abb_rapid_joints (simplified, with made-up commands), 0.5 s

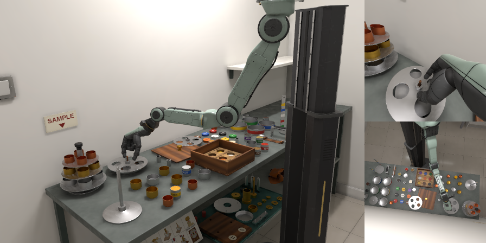R joints 30 21 73 9 -52 20, 691 -277 66, 27 26 -93, 70 -71 0, 27, tips 19 24 149, 20 88 150, 8 52 90, -14 49 79. Torso joints 760. Camera 683 1171 657, -17 -94 -28, -98 19 -4
MoveAbsJ [30.2,20.7,73.1,9.5,-52.5,19.5], v10, fine, tool0;
g_MoveTo 27.0;
Set_thumb [19.4,24.3,148.6];
Set_index [20.0,88.5,150.0];
Set_middle [8.2,52.4,89.7];
Set_ring [-13.7,48.7,79.3];
Set_torso [759.7];

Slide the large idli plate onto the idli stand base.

MoveAbsJ [29.3,21.4,69.5,9.0,-49.5,20.2], v40, fine, tool0;
g_MoveTo 14.7;
Set_thumb [19.5,31.5,148.6];
Set_index [20.1,79.1,150.0];
Set_middle [8.2,52.5,89.9];
Set_ring [-13.7,48.8,79.0];
